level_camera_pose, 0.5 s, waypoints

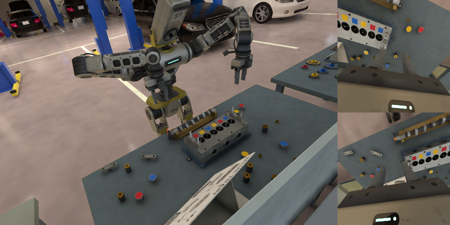R -97 441 740, 1 100 0, 89 -1 45, 46. L 310 457 869, -1 100 0, 78 0 62, 45. Base. Camera 758, -8 57 82, 99 14 0
R476610435501600500589499545046 L578614467499600500578500562045 B500500500

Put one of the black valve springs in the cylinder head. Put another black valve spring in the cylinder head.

R447642415500600501597500525046 L601653452499600500570500571045
